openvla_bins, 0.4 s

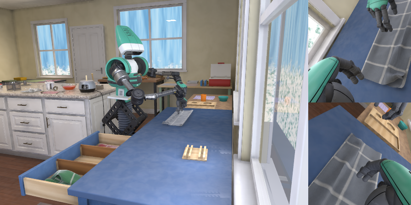R 210 69 1875, 2 97 23, 33 -22 92, 72, tips 15 3 124, 24 90 125, 6 91 125, -10 40 66, -22 39 59. L 250 -62 2122, 3 98 21, -52 -16 84, 49, tips 15 -15 125, 23 -79 125, 6 -79 125, -10 -41 66, -22 -39 60. Base. Camera 1329, -3 -98 -20

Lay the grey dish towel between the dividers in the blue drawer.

128 147 133 128 128 128 193 128 128 128 128 128 128 128 128 128 128 128 128 128 128 128 128 128 128 128 128 128 129 128 128 128 128 128 128 128 128 128 128 128 128 128 128 128 128 128 128
